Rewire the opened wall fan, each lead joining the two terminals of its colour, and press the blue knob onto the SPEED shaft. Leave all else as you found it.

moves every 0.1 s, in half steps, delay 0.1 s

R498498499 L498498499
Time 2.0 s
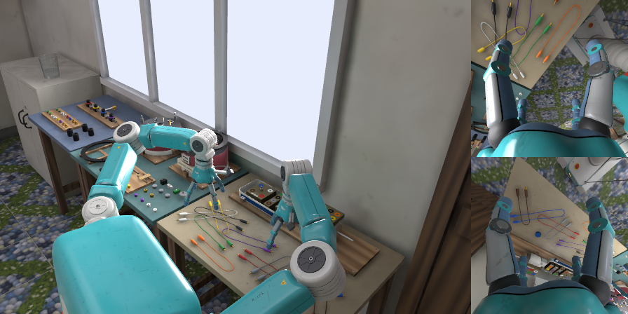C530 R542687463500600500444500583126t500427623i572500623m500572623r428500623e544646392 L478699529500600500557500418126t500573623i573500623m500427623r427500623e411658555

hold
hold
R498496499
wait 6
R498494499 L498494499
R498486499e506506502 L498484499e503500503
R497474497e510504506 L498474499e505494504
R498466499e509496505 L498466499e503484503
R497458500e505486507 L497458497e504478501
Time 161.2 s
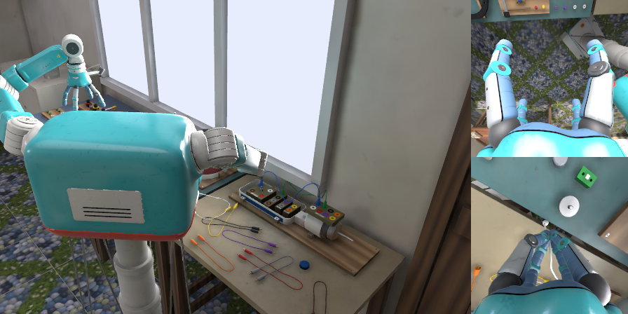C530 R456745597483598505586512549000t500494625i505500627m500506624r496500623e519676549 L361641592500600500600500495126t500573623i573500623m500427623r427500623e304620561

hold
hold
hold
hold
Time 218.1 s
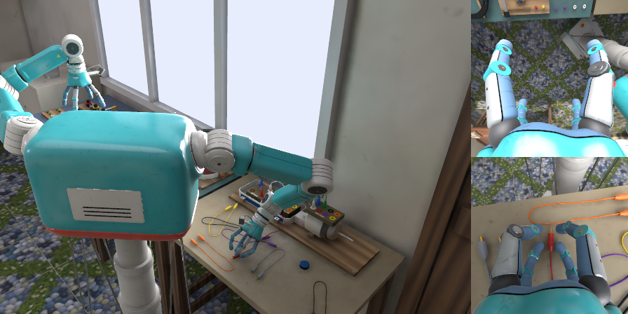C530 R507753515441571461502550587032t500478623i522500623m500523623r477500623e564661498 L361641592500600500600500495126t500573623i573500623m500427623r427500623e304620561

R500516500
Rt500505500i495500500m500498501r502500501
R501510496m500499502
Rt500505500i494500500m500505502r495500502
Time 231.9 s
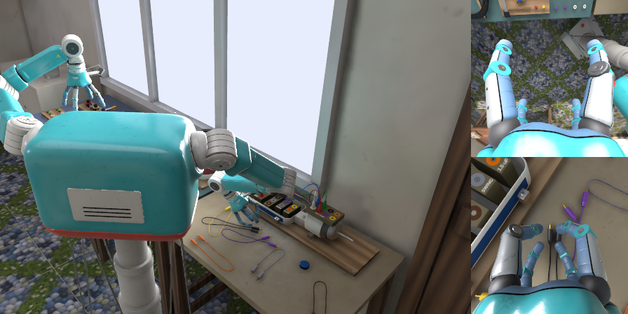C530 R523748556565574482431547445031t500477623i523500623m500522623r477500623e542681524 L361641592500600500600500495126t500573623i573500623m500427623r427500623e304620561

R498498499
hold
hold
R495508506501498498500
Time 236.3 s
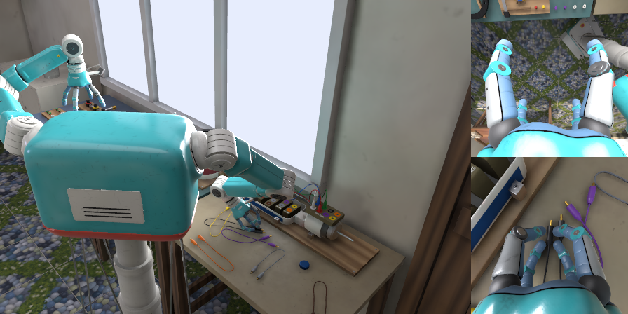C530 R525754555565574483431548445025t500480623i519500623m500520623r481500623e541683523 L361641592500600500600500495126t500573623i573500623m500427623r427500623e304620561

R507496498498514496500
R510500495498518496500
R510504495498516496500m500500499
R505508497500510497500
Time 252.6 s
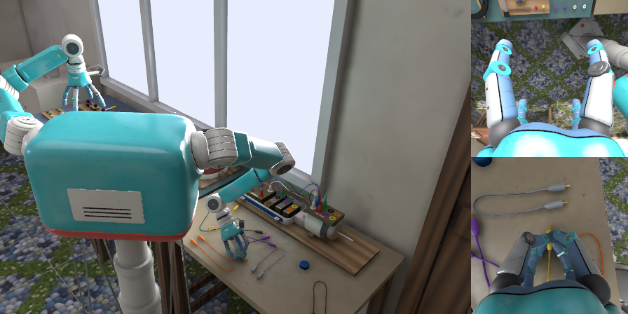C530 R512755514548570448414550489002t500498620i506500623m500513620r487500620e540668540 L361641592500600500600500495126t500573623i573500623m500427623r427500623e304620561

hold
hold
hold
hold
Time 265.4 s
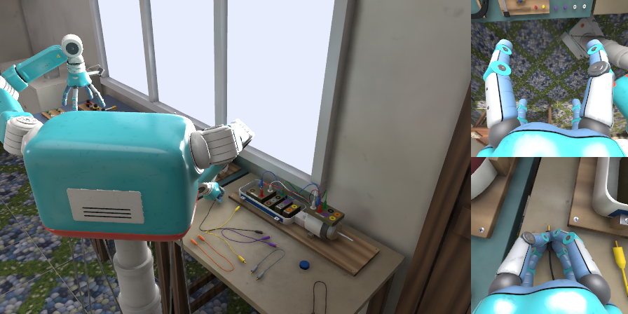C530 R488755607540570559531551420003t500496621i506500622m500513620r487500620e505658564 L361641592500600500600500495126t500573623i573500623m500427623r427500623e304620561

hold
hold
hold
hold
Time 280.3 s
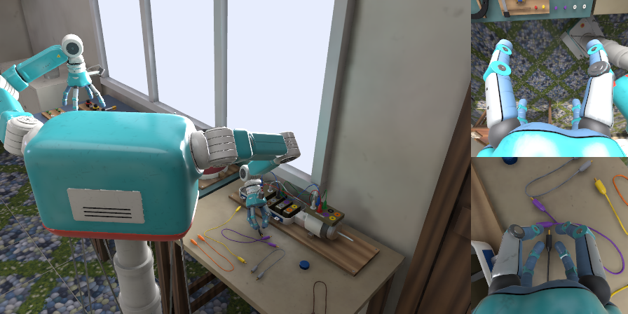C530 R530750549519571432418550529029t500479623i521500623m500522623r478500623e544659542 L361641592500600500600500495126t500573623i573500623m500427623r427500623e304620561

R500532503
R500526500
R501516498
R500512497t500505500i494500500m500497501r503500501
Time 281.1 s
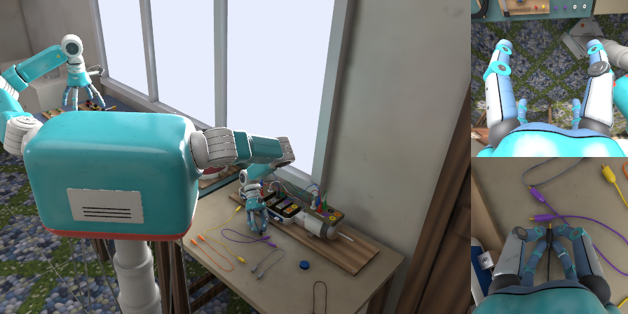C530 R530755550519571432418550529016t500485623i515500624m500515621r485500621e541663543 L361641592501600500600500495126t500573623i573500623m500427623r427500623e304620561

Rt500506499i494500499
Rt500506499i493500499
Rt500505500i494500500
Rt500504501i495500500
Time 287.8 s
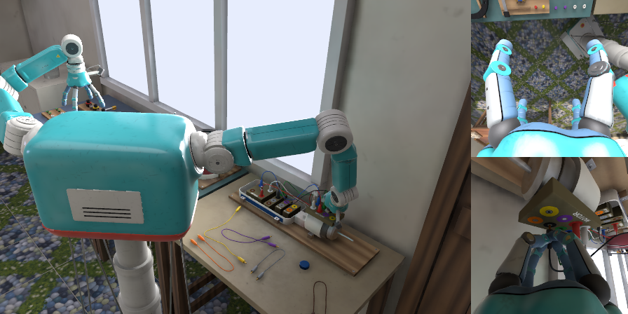C530 R595720542507576565434455560002t500498620i506500623m500513620r487500620e568615486 L361641592500600500600500495126t500573623i573500623m500427623r427500623e304620561

R500506494
Ri460500454
R500504500
R500504506
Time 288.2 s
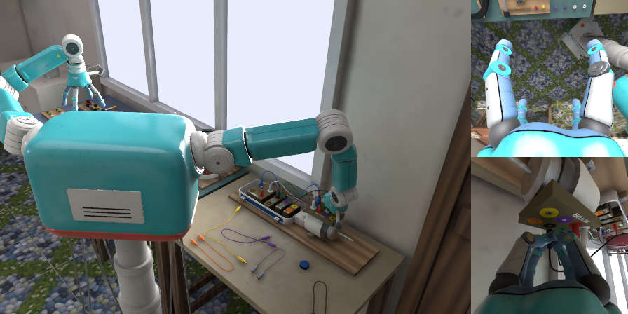C530 R595720542507576565434455560001t500498620i506500623m500513620r487500620e568615486 L361641592500600500600500495126t500573623i573500623m500427623r427500623e304620561

hold
R500502506
R500502503
R500502500
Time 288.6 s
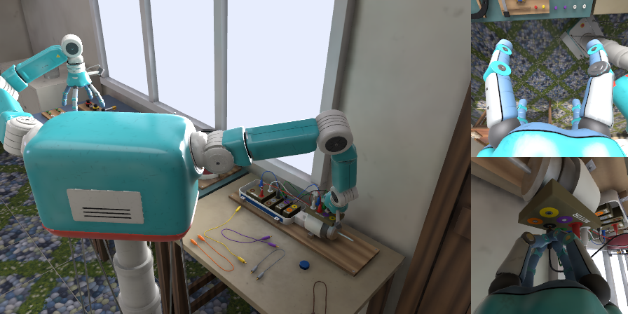C530 R595721542507576564434455560001t500498620i506500623m500513620r487500620e568615486 L361641592500600500600500495126t500573623i573500623m500427623r427500623e304620561

hold
hold
hold
R500500500
R500504500
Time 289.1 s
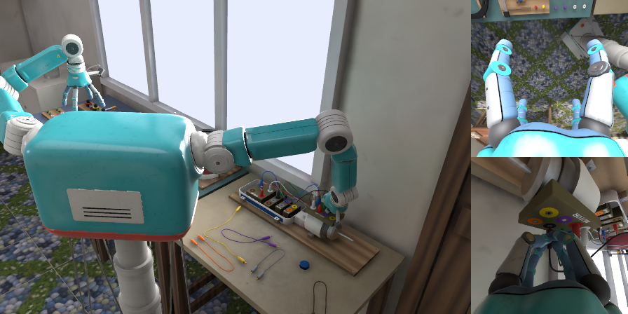C530 R595721542507576564434455560001t500498620i506500623m500513620r487500620e568615486 L361641592500600500600500495126t500573623i573500623m500427623r427500623e304620561

R500510500
R500516500
R500520500
R500524500
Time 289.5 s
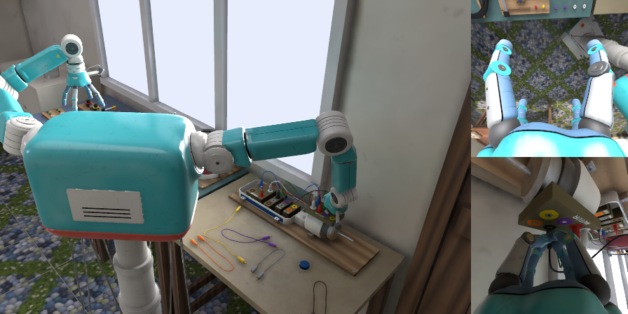C530 R595721542507576565434455560001t500498620i506500623m500513620r487500620e568616486 L361641592501600500600499495126t500573623i573500623m500427623r427500623e304620561

R500528500
R500526500
R500524500
R500526500
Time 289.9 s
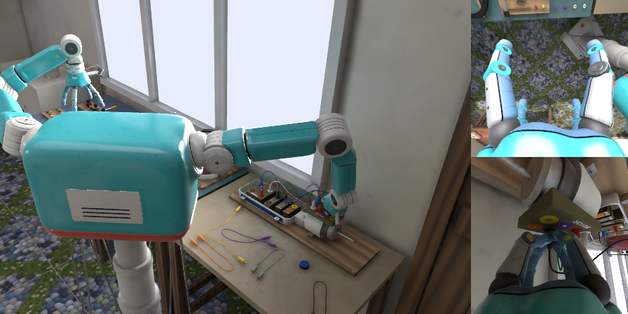C530 R595723542507575566434454559001t500498620i506500622m500513620r487500620e568618486 L360641591501600500600499495126t500573623i573500623m500427623r427500623e304620561

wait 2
R500514500
R500502500496500502500
R500496500
R500494500
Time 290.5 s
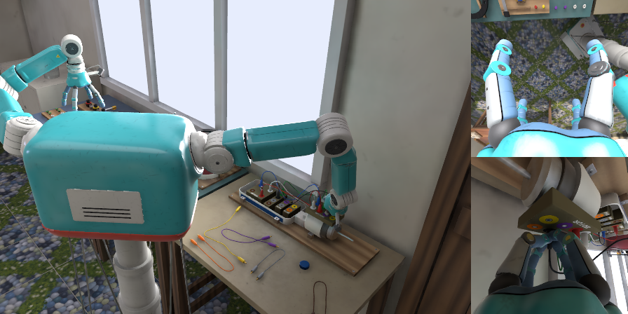C530 R595723542507576565434455560001t500498620i505500623m500513620r487500620e568617486 L361641592500600500600500495126t500573623i573500623m500427623r427500623e304620561

hold
R500494500t500523479i462500459m500467470r533500470
Rt500515487i470500472m500473480r527500480
R500496500t500498498i492500492m500490495r510500495
Rt500485503i511500500m500504502r496500502
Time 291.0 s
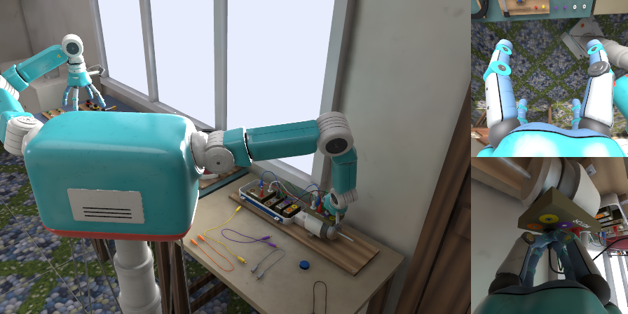C530 R595722542507576564434455560002t500498620i506500623m500513620r487500620e568617486 L361641592500600500600500495126t500573623i573500623m500427623r427500623e304620561

Rt500484504i513500501m500506503r494500503
Rm500506503r494500503
Rm500505502r495500502
Rm500502501r498500501
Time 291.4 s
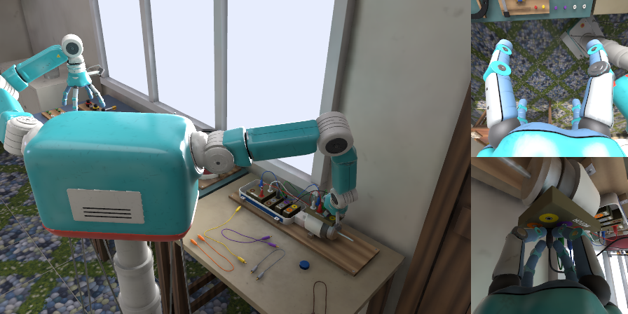C530 R595722542507576565434455560023t500482623i517500623m500519623r482500623e568617486 L361641592500600500600500495126t500573623i573500623m500427623r427500623e304620561

Ri501500500m500500499
Rm500499500r501500500
Rr501500499
hold
R501500498
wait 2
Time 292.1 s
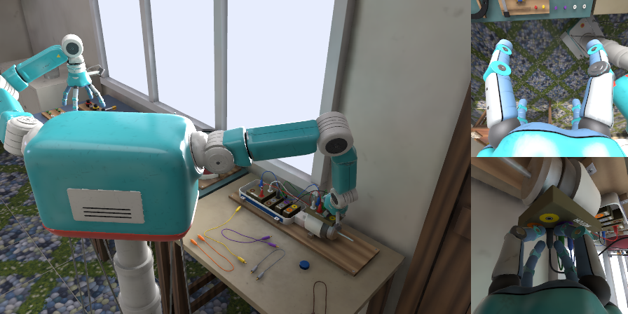C530 R595722542507576564434455560023t500482623i519500623m500519624r481500623e568617486 L361641592500600500600500495126t500573623i573500623m500427623r427500623e304620561

hold
R498486487t500498500
R497470476
R496446462t500499500
R495432456
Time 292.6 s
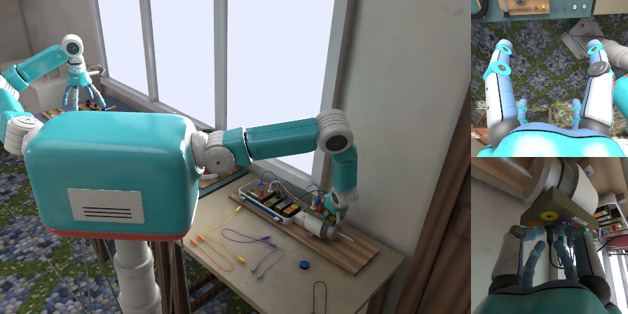C530 R595718539507576564434455560025t500481623i519500623m500519624r481500623e566610485 L361641592500600500600500495126t500573623i573500623m500427623r427500623e304620561

R498438466t500501500
R497456485
R500478494
hold
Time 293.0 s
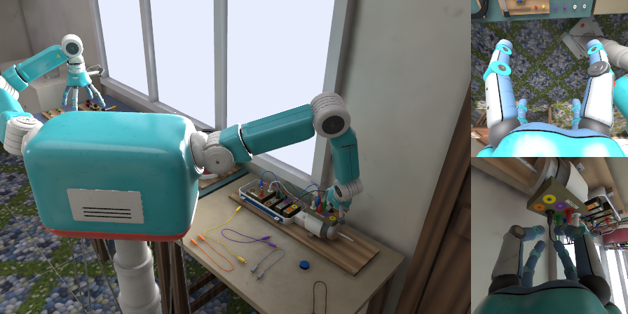C530 R594707533507576564434455560024t500481623i519500623m500519624r481500623e563601485 L361641592500600500600500495126t500573623i573500623m500427623r427500623e304620561

hold
hold
R498500499
R494506498497502503500
R488514495493504505500
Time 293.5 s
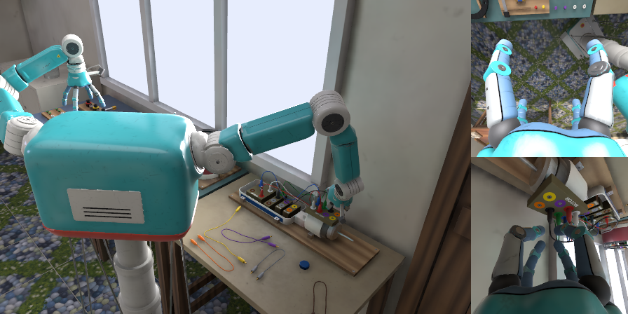C530 R594707533507576564434455560024t500482623i519500623m500519624r481500623e563601485 L361641592500600500600500495126t500573623i573500623m500427623r427500623e304620561

R481522491489506506500
R475528489485506508500
R469534487484508510500
R463540484480510511500
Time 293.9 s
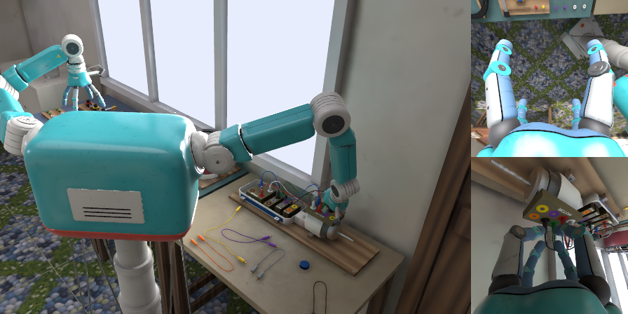C530 R589713531505582557439457567024t500482623i519500623m500519624r481500623e564603486 L361641592500600500600500495126t500573623i573500623m500427623r427500623e304620561

R456544480475512510500
R450546478472512510500
R444544476470512511500
R441542473465512510500
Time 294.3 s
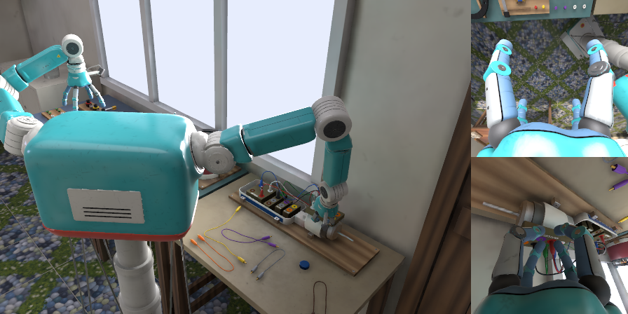C530 R580723527502591541449466579024t500482623i519500623m500519624r481500623e565607486 L361641592500600500600500495126t500573623i573500623m500427623r427500623e304620561

R435538471465510507500
R435534468465510504500
R439528463463508497500
R451524452460498492500
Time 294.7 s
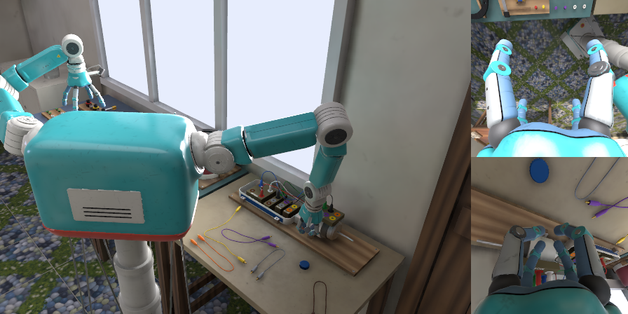C530 R566732520501599515457486589024t500482623i519500623m500519624r481500623e567612486 L361641592500600500600500495126t500573623i573500623m500427623r427500623e304620561

R473520437458484482500e508530509
R495516427457470473500e508528512
R509508431458458466500e507532519
R510502445461450466500e507540517
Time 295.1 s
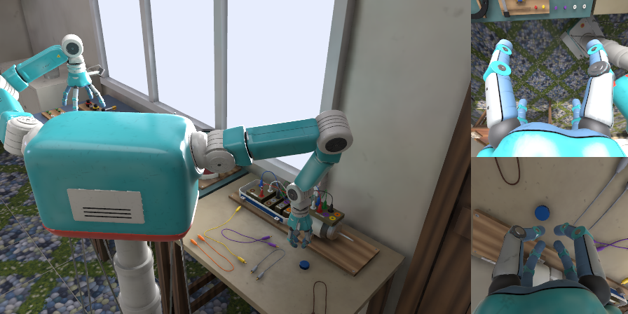C530 R562736506516598486445520581024t500482623i519500623m500519624r481500623e568618489 L361641592500600500600500495126t500573623i573500623m500427623r427500623e304620561

R501498477464438471500e507548519
R486496504464424477500e505554534
R477490533469416478500e501558548
R474482549473416476500e498554554
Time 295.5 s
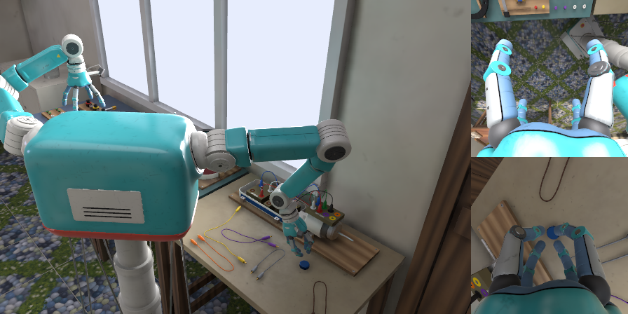C530 R562736503545587478422550538024t500482623i519500623m500519624r481500623e569629496 L361641592500600500600500495126t500573623i573500623m500427623r427500623e304620561

R473474559475420473500e495550554
R474466567478424470500e490548557
R473456571483428467500e486542559
R466450573486432467500e483534562
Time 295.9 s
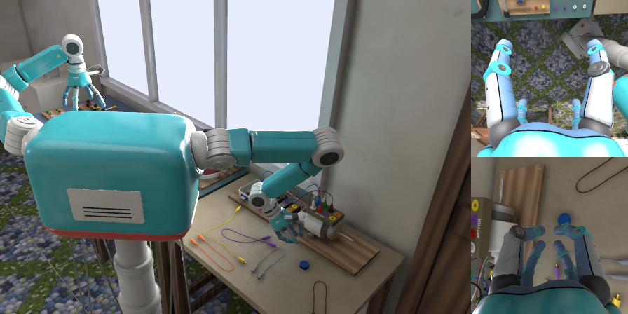C530 R557730517569573497428567481024t500482623i519500623m500519624r481500623e567639508 L361641592500600500600500495126t500573623i573500623m500427623r427500623e304620561

R456454573483436474500e480526562
R448472560476444485500e479520561
R447492546470452495500
R450500533469458499500
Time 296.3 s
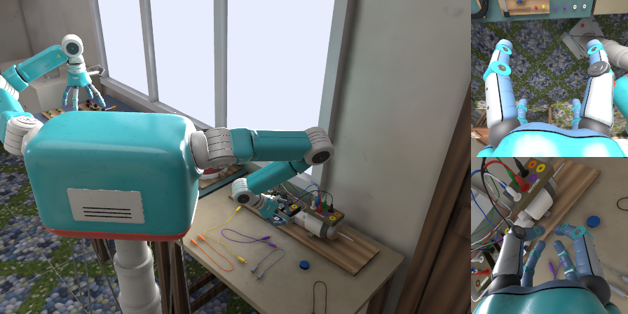C530 R547722532575563520456570444024t500482623i519500623m500519624r481500623e563643520 L361641592500600500600500495126t500573623i573500623m500427623r427500623e304620561

R456502526470464501500
R462502520475470502500
R468502515480474501500
R477500512486480501500
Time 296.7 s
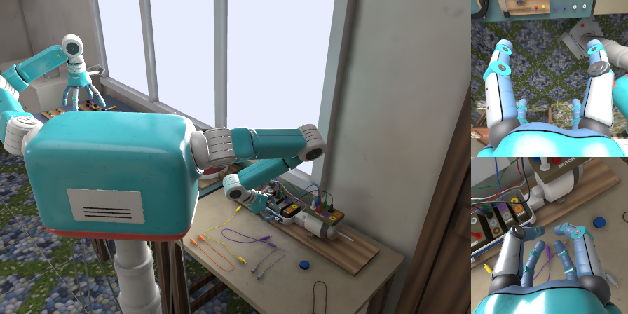C530 R538723538568569525473556422024t500482623i519500623m500519624r481500623e560644527 L361641592500600500600500495126t500573623i573500623m500427623r427500623e304620561

R483500507489486501500
R490498502493492502500
R496498502497496500500
hold
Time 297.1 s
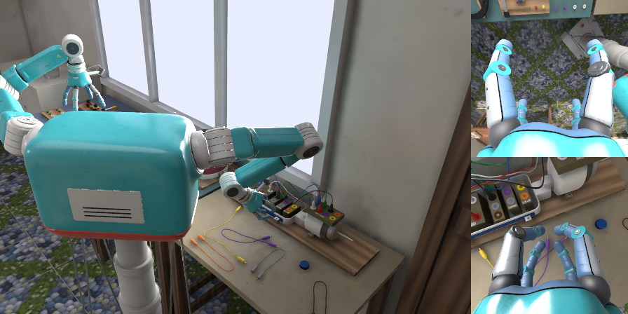C530 R535724539565571526480550416024t500482623i519500623m500519624r481500623e559644529 L361641592500600500600500495126t500573623i573500623m500427623r427500623e304620561

hold
R500494500
R500498500
R500538500
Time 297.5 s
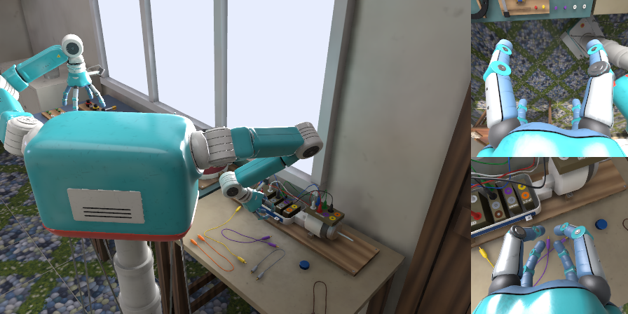C530 R534723540566571526480550416024t500482623i519500623m500519624r481500623e559644529 L361641592500600500600500495126t500573623i573500623m500427623r427500623e304620561

R500582500
R500600497
R498594496t500497500i503500500m500503499r497500500
R498568496
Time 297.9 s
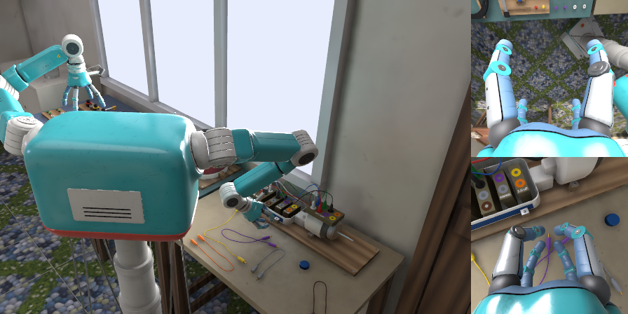C530 R535740540566570526480550416024t500481623i519500623m500519624r481500623e554657531 L361641592500600500600500495126t500573623i573500623m500427623r427500623e304620561

R500540497m500503500
R500518497
hold
hold
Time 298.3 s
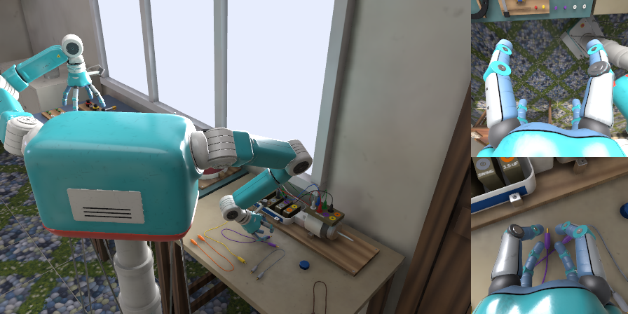C530 R534749539566571526480550416029t500479623i521500623m500522623r478500623e552661531 L361641592500600500600500495126t500573623i573500623m500427623r427500623e304620561

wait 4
R500496500
hold
hold
hold
R500506503
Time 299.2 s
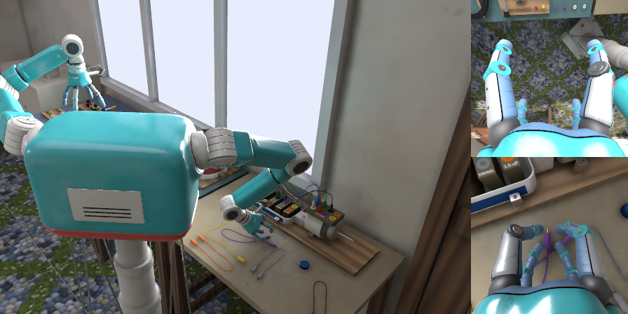C530 R534748540566571526480550416030t500479623i521500623m500522623r478500623e552661531 L361641592500600500600500495126t500573623i573500623m500427623r427500623e304620561

R500516506
R499528504
R499532504
R500526503
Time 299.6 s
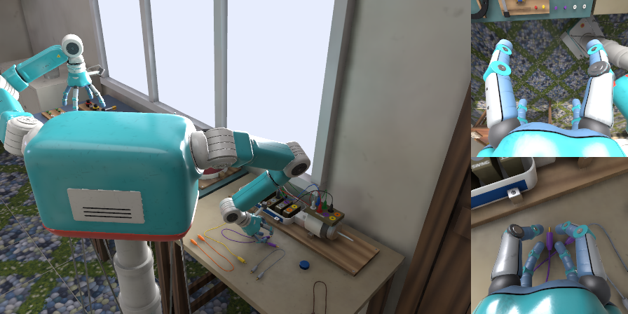C530 R534754541566571526480550416030t500479623i521500623m500522623r478500623e550664531 L361641592500600500600500495126t500573623i573500623m500427623r427500623e304620561

R500516500
R500512500502500501500t500504500i496500500m500498501r502500501
Ri495500500m500498501
Rt500504500i495500500m500502502r498500502
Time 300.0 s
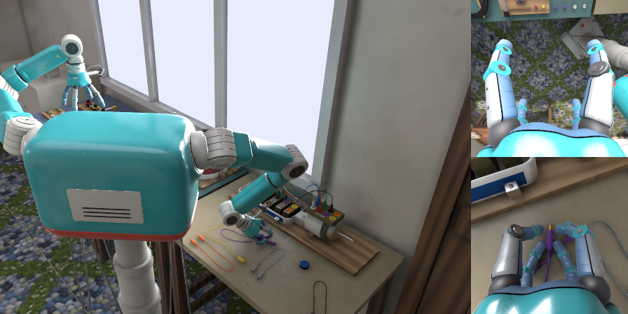C530 R534755541566570527480550416020t500481623i519500623m500515621r484500621e549666531 L361641592501600500600500495126t500573623i573500623m500427623r427500623e304620561

Rt500504500i495500500m500505502r494500502
Rt500504500i495500500r494500502
Rt500504500i495500500
Rt500504500i495500500
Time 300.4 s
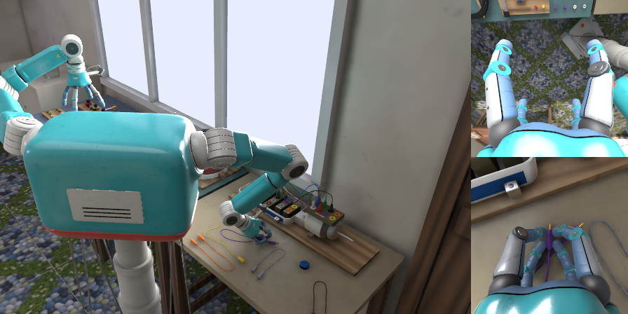C530 R534755541566570527480551416016t500486623i514500623m500515621r484500621e549666531 L361641592500600500600500495126t500573623i573500623m500427623r427500623e304620561

Rt500504500i495500500
Rt500504500i494500500
Rt500504500i494500499
Rt500505500i494500499
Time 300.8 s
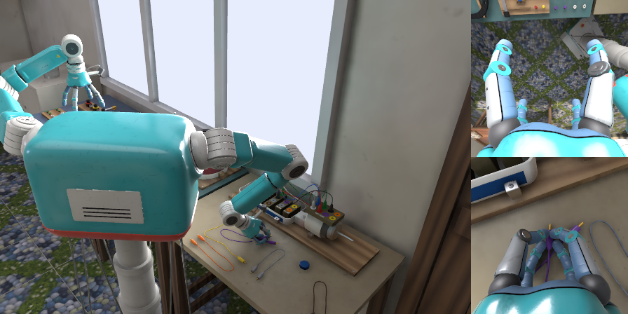C530 R534755541566570527480551416011t500491623i508500624m500515621r484500621e549666531 L361641592501600500600500495126t500573623i573500623m500427623r427500623e304620561

Rt500505500i494500500
Rt500505500i493500502
Rt500506499i498500499
Rt500507499i499500497
